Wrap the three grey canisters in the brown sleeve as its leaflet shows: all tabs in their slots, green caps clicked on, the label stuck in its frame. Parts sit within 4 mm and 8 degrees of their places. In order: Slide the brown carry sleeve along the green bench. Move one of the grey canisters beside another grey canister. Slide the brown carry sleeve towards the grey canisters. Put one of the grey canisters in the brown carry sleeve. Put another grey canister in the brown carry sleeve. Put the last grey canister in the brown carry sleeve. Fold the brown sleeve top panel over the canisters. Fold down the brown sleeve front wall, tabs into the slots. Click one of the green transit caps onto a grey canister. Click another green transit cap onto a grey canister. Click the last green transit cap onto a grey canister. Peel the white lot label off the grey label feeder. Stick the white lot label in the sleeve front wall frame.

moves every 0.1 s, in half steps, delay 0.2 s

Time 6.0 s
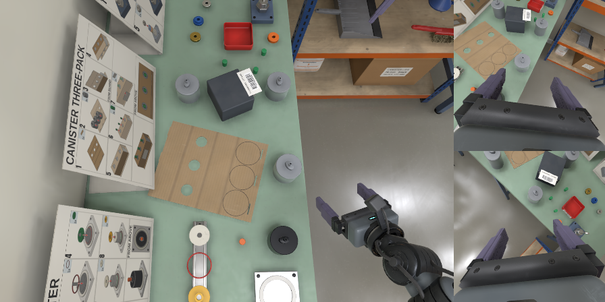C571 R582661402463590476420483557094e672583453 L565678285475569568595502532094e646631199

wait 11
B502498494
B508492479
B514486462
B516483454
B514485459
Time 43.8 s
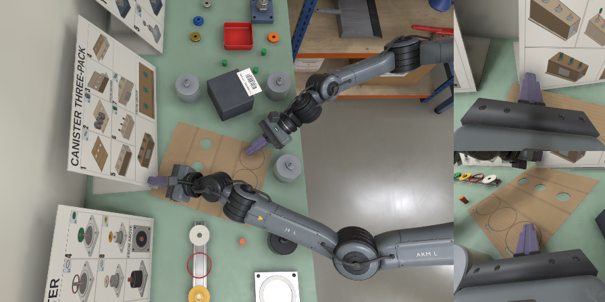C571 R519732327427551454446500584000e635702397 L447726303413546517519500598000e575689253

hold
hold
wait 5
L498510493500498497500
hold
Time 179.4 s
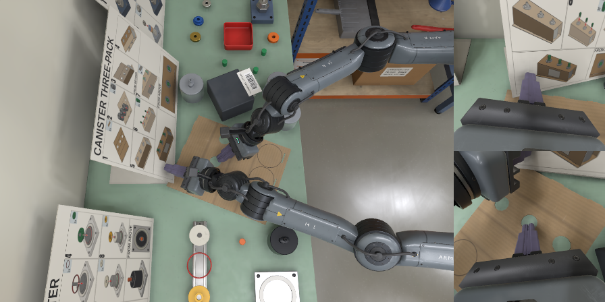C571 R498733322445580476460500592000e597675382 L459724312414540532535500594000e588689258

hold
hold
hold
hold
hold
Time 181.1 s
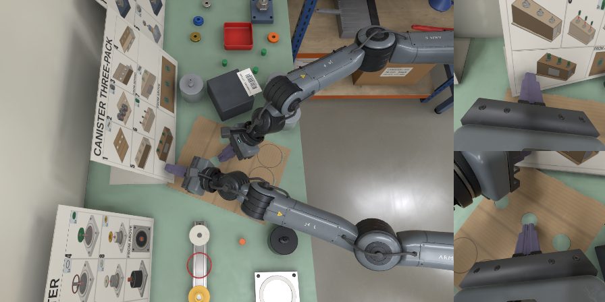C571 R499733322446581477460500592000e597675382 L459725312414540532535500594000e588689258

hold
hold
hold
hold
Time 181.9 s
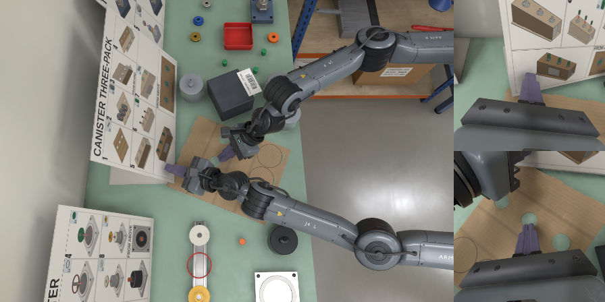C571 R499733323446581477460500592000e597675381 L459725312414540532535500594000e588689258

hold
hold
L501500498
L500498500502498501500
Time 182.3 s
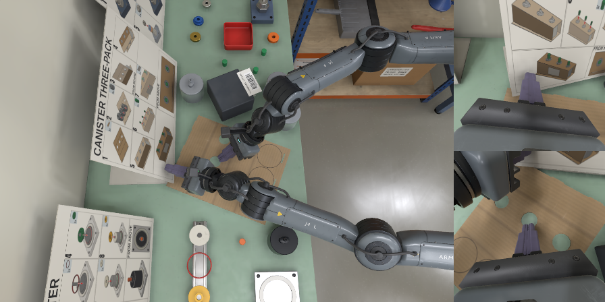C571 R499733323446581477460500592000e597675381 L459725312414541532535500594000e588689258

L498498499
L498498499500498503500
L497498497500498503500
L497498497502496504500
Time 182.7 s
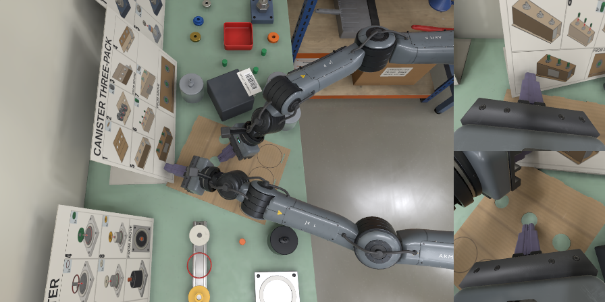C571 R499733323446581477460500592000e597675381 L459724313414540531534500594000e588688259

L497498497
L495498496500498503500
L495496496500498503500
L495496496502496504500
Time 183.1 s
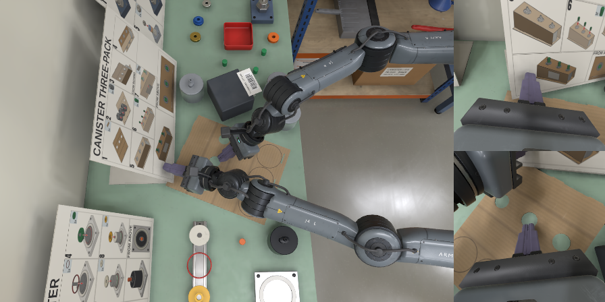C571 R499733323446581477460500592000e597675381 L458723313412538530532500595000e588688260

L494496495
L494498495500498503500
L494496495500496503500
L494496495502496504500
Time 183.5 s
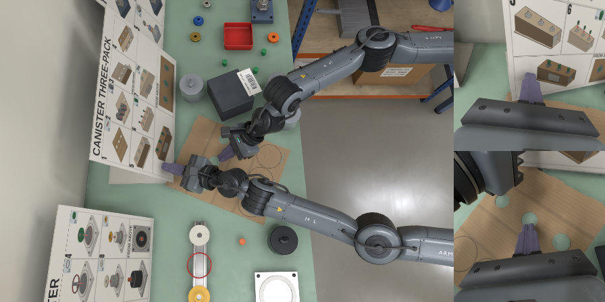C571 R499733323446581477460500592000e597675381 L457722313411536529531500595000e588688262

L494496495
L494496495499498504500
L494496495500496506500
L492496493
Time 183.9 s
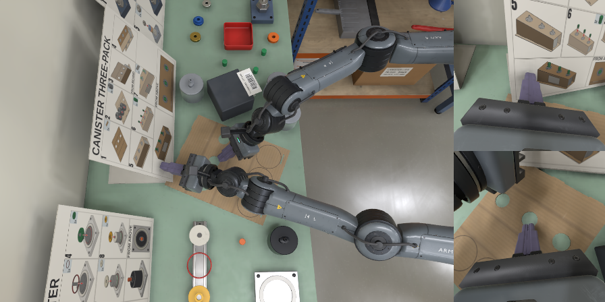C571 R499733323445581477460500592000e597675381 L456721313410534528529499596000e588687264

L492496493500496503500
L494496492500496503500
hold
L497498492500498503500
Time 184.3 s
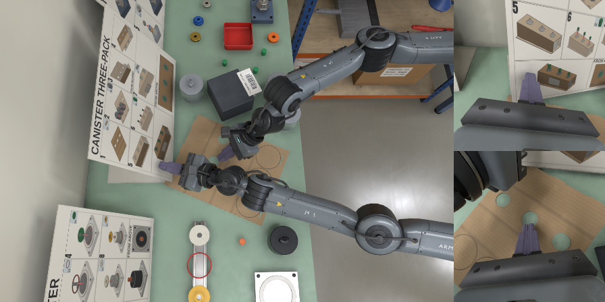C571 R498733323445580477460500592000e597675381 L455721313409533526528500596000e588686267

hold
hold
hold
L499500492
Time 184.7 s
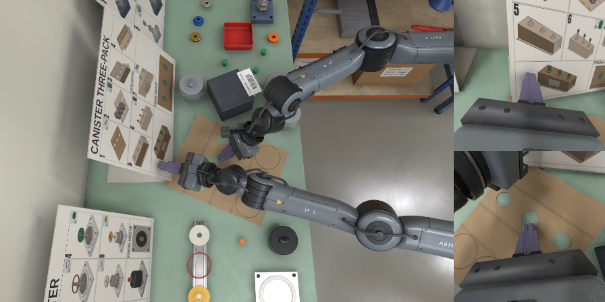C571 R498733323445580477460500592000e597675381 L455720313409532526527500596000e589685269

hold
hold
hold
hold
hold
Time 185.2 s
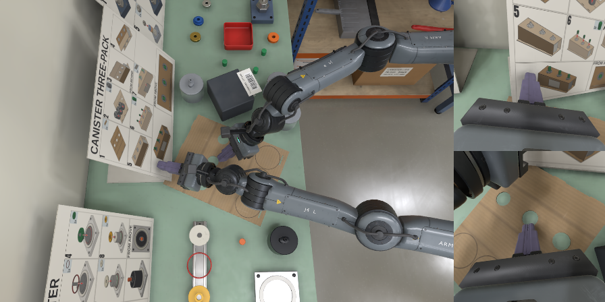C571 R498733323445581477460500592000e597675381 L454720313409531526527500596000e588685269

hold
hold
hold
hold
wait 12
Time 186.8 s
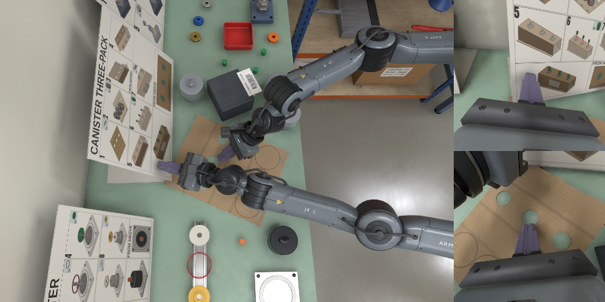C571 R499733323446581477460500592000e597675381 L454720313408531526527500596000e589685269

hold
hold
hold
hold
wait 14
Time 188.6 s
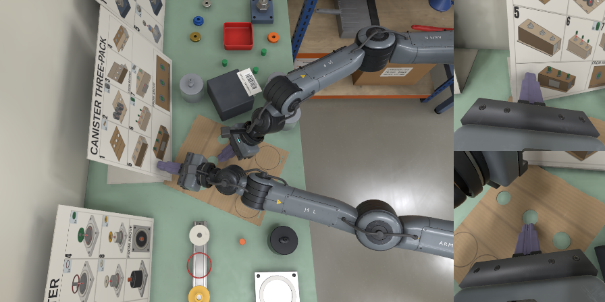C571 R499733323446581477460500592000e597675381 L454720313408531525527500596000e589685269

hold
hold
hold
hold
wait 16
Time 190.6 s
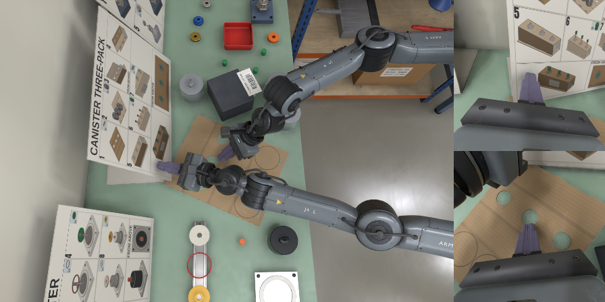C571 R499733323446581477460500592000e597675381 L454719313408531525527500596000e589685269

hold
hold
hold
hold
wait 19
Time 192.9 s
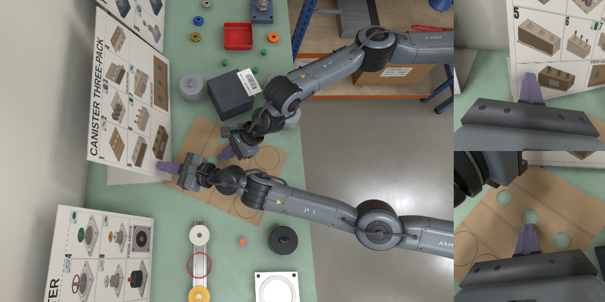C571 R498733323446581477460500592000e597675381 L454719313408531525527500596000e589685269

hold
hold
hold
hold
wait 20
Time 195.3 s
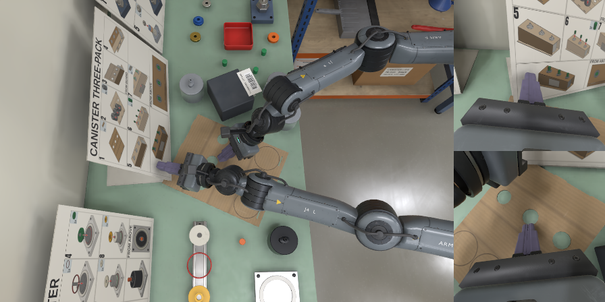C571 R498733323446581477460500592000e597675381 L454719313408531525527500596000e589685269

hold
hold
hold
hold
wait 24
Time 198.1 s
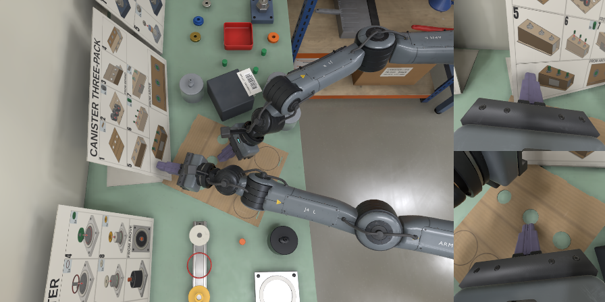C571 R498733323446581477460500592000e597675381 L454719313408531525527500596000e589685269

hold
hold
hold
hold
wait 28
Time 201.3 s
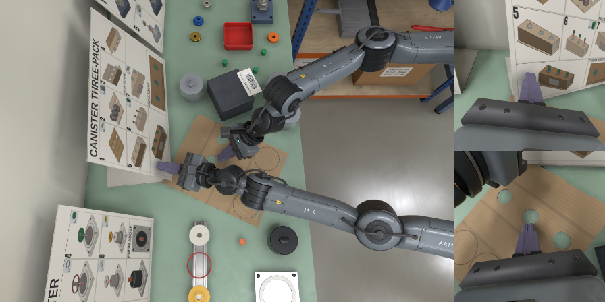C571 R498733323446581477460500592000e597675381 L454719313408531525527500596000e589685269

hold
hold
hold
hold
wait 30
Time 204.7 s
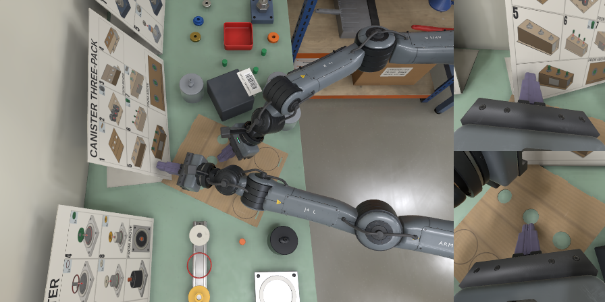C571 R498733323446581477460500592000e597675381 L454719313408531525527500596000e589685269

hold
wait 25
R510524501500500497500 L504498495
R507518501500502500500 L503492497
R507514501499502502500 L503486497
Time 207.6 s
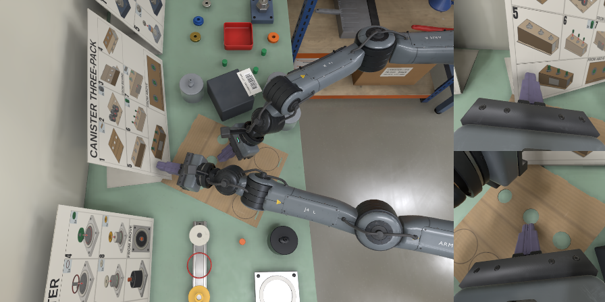C571 R498733322446581477460500592000e597675381 L454719313408531525527500596000e589685269

R506510500497502503500 L503484503
R504506501497504503500 L501486498
R503504500497504503500 L502484501
R498500499 L502484501
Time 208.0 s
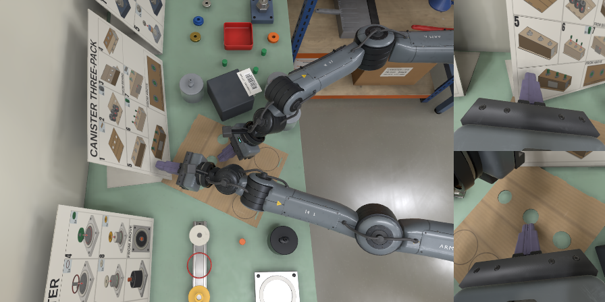C571 R499733323443579477462500592000e598676384 L454716312408531525526500597000e588684266

R494498495 L500484500
R490494494 L497484500
R490490494 L497482500
R490488496 L499482502
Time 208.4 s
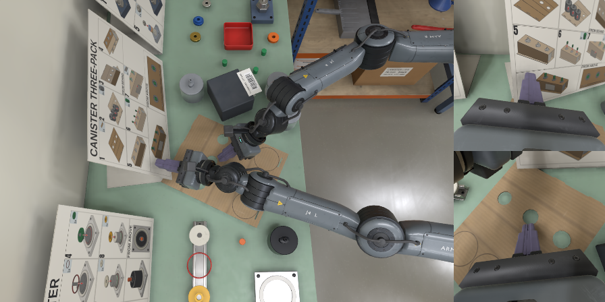C571 R498732322442578477463500593000e598676383 L454712312408531525526500596000e587683265

R493490496 L500486500
R495494496 L500492500
hold
hold
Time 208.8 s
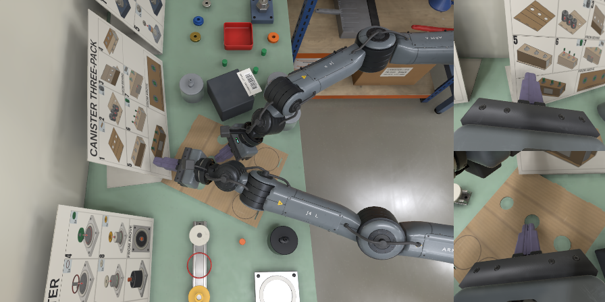C571 R496730321442578477463500593000e597674381 L454709313408531525526500597000e587682264

hold
hold
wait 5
R498500499 L501500498
R500500497 L500500497 B500500499
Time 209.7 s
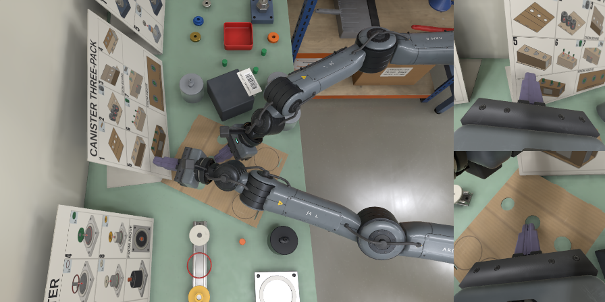C571 R496730321441578477463500593000e597674381 L454709313408531525526500596000e587682264

R500500494 L500500494
R500500494502498501500 L500500494 B500500498
R500500494 L499502492500498500500 B500500497
R501500493 L499500492 B500500497
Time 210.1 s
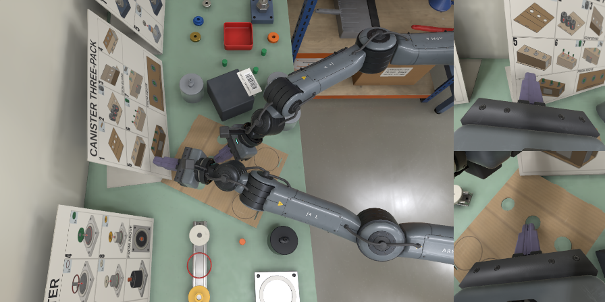C571 R496730321441578477463500593000e597674380 L454709313408531525527500596000e587682263

R501502493 L501500490 B500500497
R499500492500498500500 L501500487 B500500497
R498500490 L501500487500498500500 B500500496
R498500490 L499500489 B500500496
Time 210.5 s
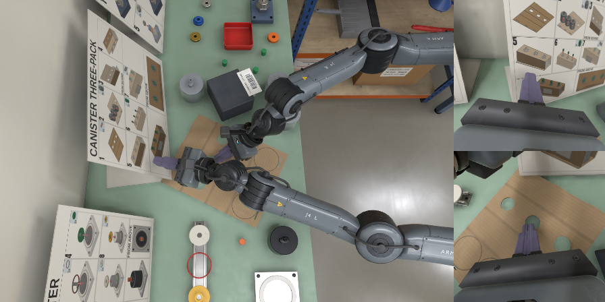C571 R496730321441577477464500593000e598674380 L454709313408531525527500596000e586683262

R501502490500498500500 L499500486500498500500 B500500496
R501500487 L500500484500498500500 B500500495
R499500486498498499500 L500500484 B500500495
R499500486 L499502483500498500500 B500500495
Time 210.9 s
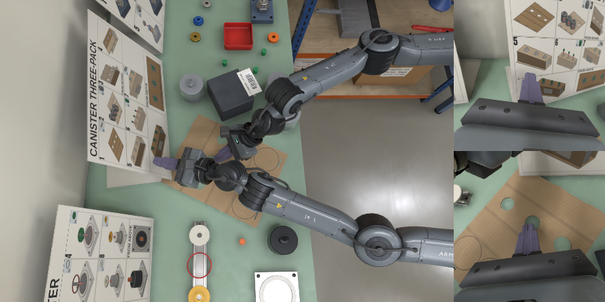C571 R496730321441577477463500593000e599674379 L454708313408531525526500596000e586684260

R499500486500498500500 L500500482 B500500495
R500500484 L500500482500498500500 B500500494
R500500484500498500500 L502500480500496500500 B500500494
R499500486500496500500 L500500482 B500500494
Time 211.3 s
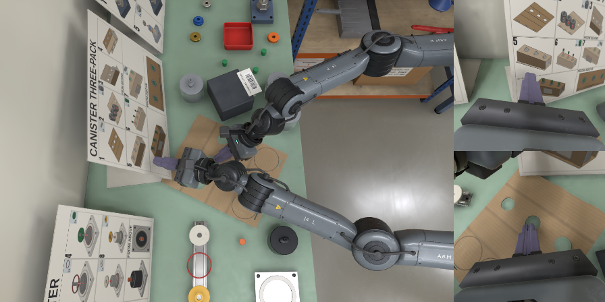C571 R496730321441578477464500593000e600673377 L454709313408531525527500596000e584685258

R499500483 L500500482500498500500 B500500494
R499500483500498500500 L500500479500498500500 B500500493
R500500482500498500500 L500500479500498500500 B500500493
R499500483500498500500 L500500479500498500500 B500500494
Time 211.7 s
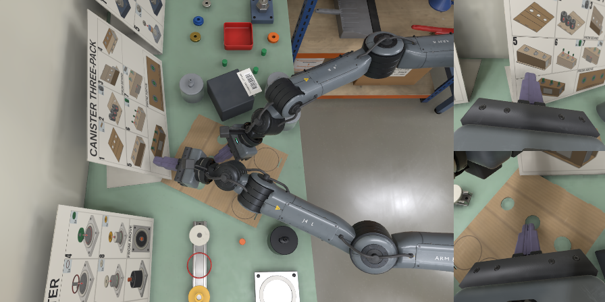C571 R496730321441578477463500593000e600673376 L454709313408531525526500596000e584686256

R499498483500496500500 L500500479500496500500 B500500494
R499498483 L498500477 B500500493
R500500482500498500500 L500500479500498500500 B500500493
R500500482500498500500 L500500479500498500500e505512486 B500500493
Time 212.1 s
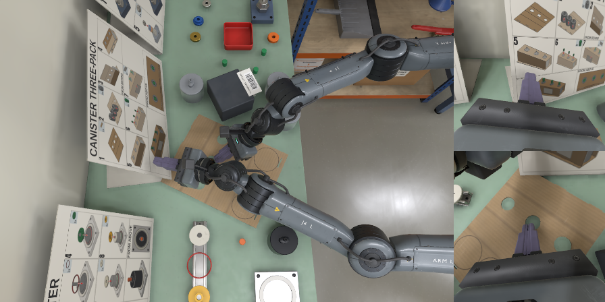C571 R496730321441578477463500593000e602672373 L454709313408531525526500596000e583687255

R499500483500498500500 L500500479500498500500 B500500493
R499500483500496500500 L502500480500496500500 B500500494
R498502485 L500500479 B500500494
R500500482500498500500 L500500479500498500500 B500500494
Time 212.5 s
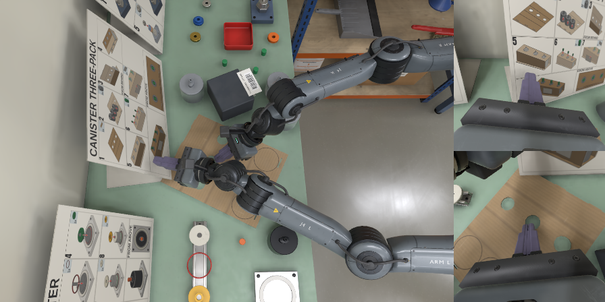C571 R496730321441578477464500593000e603671371 L454709313408531525527500596000e582689254

R500500482500498500500 L500500482502498501500 B500500494
R499500486500498500500 L500500482 B500500494
R499500486500498500500 L500500482500498500500 B500500494
R499500486500498500500 L500500482 B500500494
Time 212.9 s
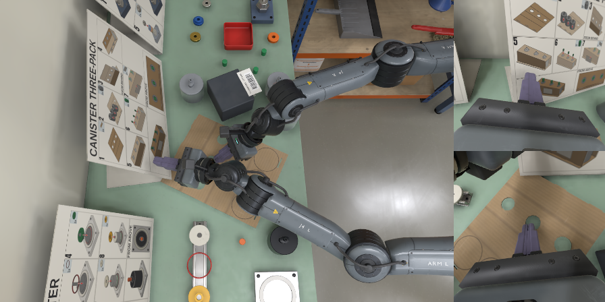C571 R496730321441578477463500593000e604671368 L454709313408531525526500596000e582690252

R500500484500496500500 L499502483500498500500 B500500494
R501500487 L499502483500496500500 B500500495
R499500489 L500500484 B500500495
R498500487502498501500 L500500484 B500500495
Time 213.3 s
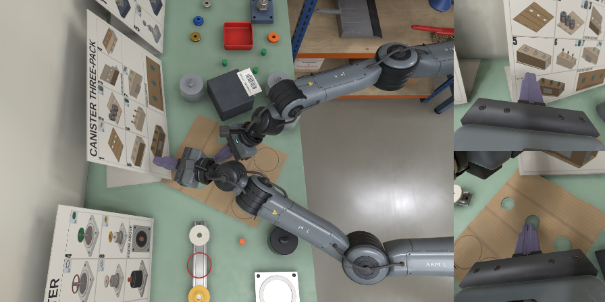C571 R496730321441578477463500593000e606670365 L454709313408531525526500596000e581691251

R499500489 L499500486500498500500 B500500496
R501500487500498500500 L501498487 B500500496
R499500492 L501498490 B500500496
R499500492 L501500490 B500500497
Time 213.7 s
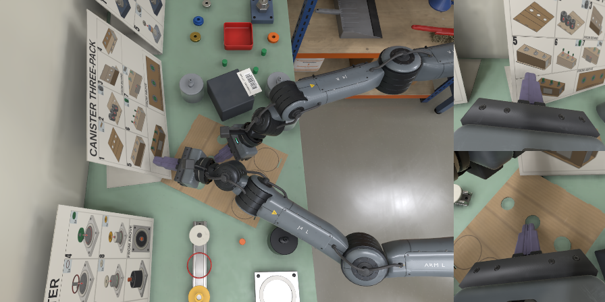C571 R496730321441578477463500593000e607669361 L454709313408531525526500596000e580692250

R499500492500498500500 L499500492500498500500 B500500497
R501500493e509492460 L499500492 B500500497
R500500494e505494473 L500500494
R500500494 L499500492 B500500499
